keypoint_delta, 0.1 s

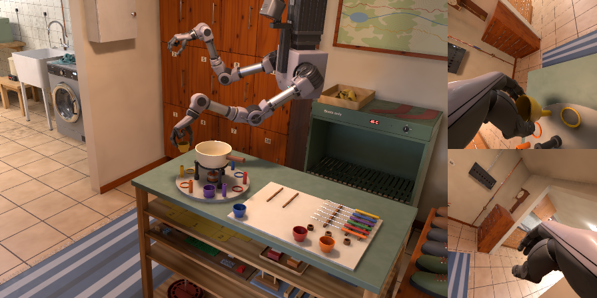R -287 430 2394, -45 89 -10, -83 -45 -31, 30, tips 15 25 125, 22 69 125, 5 70 125, -11 40 66, -27 38 59. L -172 750 1724, 14 94 -32, 99 -11 13, 49, tips 15 -15 124, 23 -79 126, 5 -79 125, -12 -43 55, -28 -40 51. Base. Camera 931, 1 41 91, 100 -3 0

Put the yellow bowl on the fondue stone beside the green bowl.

R500500500504503501497498498t500500500i500500500m500500500r500501499l500500500 L514559513490501501519499502t502482497i499510499m500509498r500500500l500500500 B500500500
